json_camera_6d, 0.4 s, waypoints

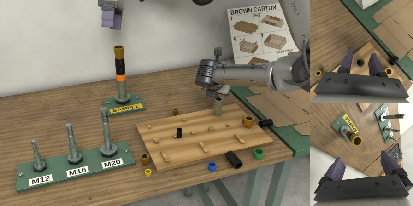R -145 -264 1089, -8 98 16, -11 15 -98, 94. L 220 -48 1095, 37 21 91, 87 26 -41, 43. Base. Camera 672, -1 -84 -55
{"right": {"position": [-0.145, -0.264, 1.089], "rotation": [0.991, 0.095, -0.097, -0.110, 0.147, -0.983], "gripper": 0.094}, "left": {"position": [0.220, -0.048, 1.095], "rotation": [0.321, -0.943, 0.084, 0.874, 0.261, -0.411], "gripper": 0.043}, "base": [0.000, 0.000, 0.000]}

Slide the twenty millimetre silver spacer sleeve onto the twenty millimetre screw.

{"right": {"position": [-0.145, -0.264, 1.089], "rotation": [0.991, 0.095, -0.097, -0.110, 0.146, -0.983], "gripper": 0.094}, "left": {"position": [0.224, -0.014, 1.117], "rotation": [0.320, -0.944, 0.085, 0.874, 0.259, -0.411], "gripper": 0.043}, "base": [0.000, 0.000, 0.000]}
